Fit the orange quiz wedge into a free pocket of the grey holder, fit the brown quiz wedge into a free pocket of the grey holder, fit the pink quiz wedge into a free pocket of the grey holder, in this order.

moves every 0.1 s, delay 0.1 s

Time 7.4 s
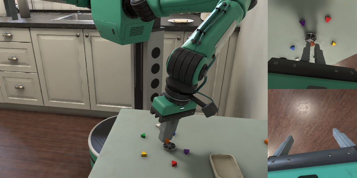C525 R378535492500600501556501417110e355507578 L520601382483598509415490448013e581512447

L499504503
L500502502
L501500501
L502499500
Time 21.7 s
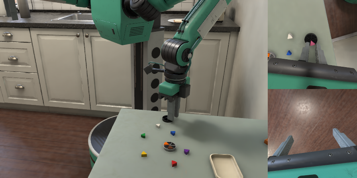C525 R378535492500600501556501417110e355507578 L531605415500600500564500577017e585488461

hold
L500499501500500500497
hold
hold
L500499501500500500497
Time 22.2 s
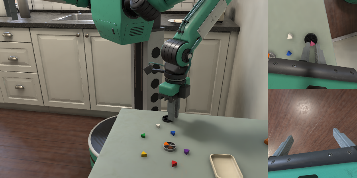C525 R378535492500600501556501417110e355507578 L531605415500600500564500577014e585488461

hold
hold
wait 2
L501497502
L501494502
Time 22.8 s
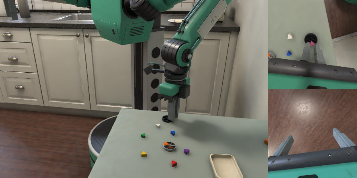C525 R378535492500600501556501417110e355507578 L531605415500600500564500577012e585488460

L500492501
L500490500
L500489495500496499500
L499489487500492498500
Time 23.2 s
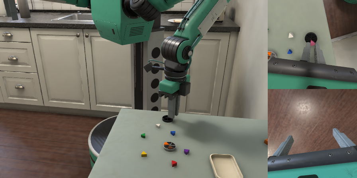C525 R378535492500600501556501417110e355507578 L531601415501600500563500578012e585487462

L497491475499485496500
L496493465499479494500
L495495458500474493500
L495497454501472492500
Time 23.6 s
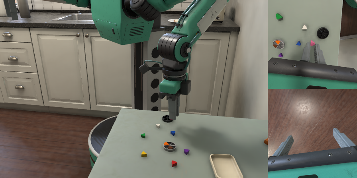C525 R378535492500600501556501417110e355507578 L530598405506600500546497589012e583490457

L496500458502474493500
L497502465501478494500
L498504476500485496500
L498506486500491497500
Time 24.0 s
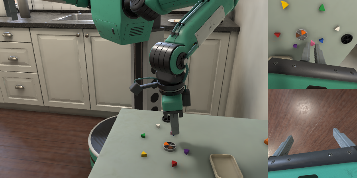C525 R378535492500600501556501417110e355507578 L528599386515599508509491599012e576503445

L499504495500496499500
hold
L501499501499500500500
hold
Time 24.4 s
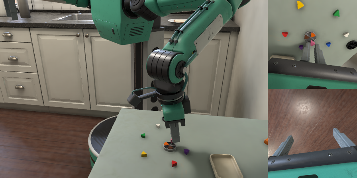C525 R378535492500600501556501417110e355507578 L527601382517598509500490600012e574508442

hold
L500501501
L500503501500501500500
L500503501
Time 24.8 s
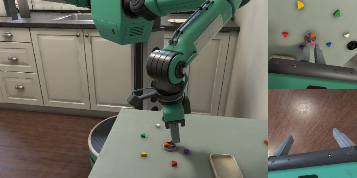C525 R378535492500600501556501417110e355507578 L527602382517598509501491600012e574508442

L500502501
L500501500
L499499500
L499499500499500501500
